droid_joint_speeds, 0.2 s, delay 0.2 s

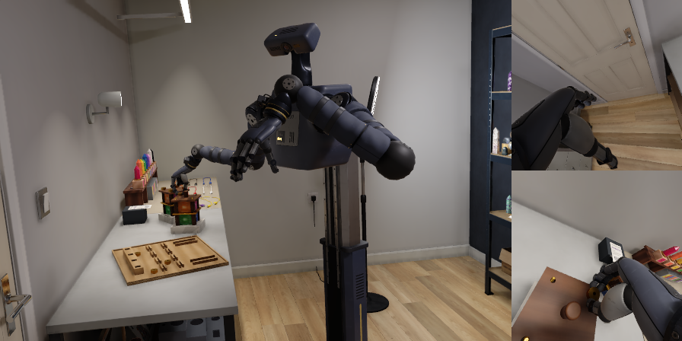R joints -27 43 69 69 49 -62 -15, 181 -816 178, 1 -1 -100, 64 -77 1, 18, tips 15 31 124, 23 64 125, 7 64 125, -9 40 61, -21 40 56. L joints 41 63 -13 129 64 -100 40, 456 320 436, 0 0 -100, -100 0 0, 96, tips 15 12 123, 21 -106 124, 4 -106 125, -13 -107 122, -28 -104 102. Torso joints 909. Base. Camera 1071 1307 625, -52 -84 -16, -84 54 -6

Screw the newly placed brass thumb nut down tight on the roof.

[0.67, 0.00, -0.39, 0.03, -1.64, -0.87, 2.13, 0.96, 0.000, 0.000, 0.000, 0.000, 0.000, 0.000, 0.000, 0.000, 0.000, 0.000, 0.002, -0.007, -0.001, 0.004, -0.005, 0.00, 0.00, 0.00, 0.00, 0.00, 0.00, 0.00, 0.00, 0.000, 0.000, 0.000, 0.000, 0.000, 0.000, 0.000, 0.000, 0.000, 0.000, 0.000, 0.000, 0.000, 0.000, 0.000, 0.000, 0.000, 0.000, 0.00]
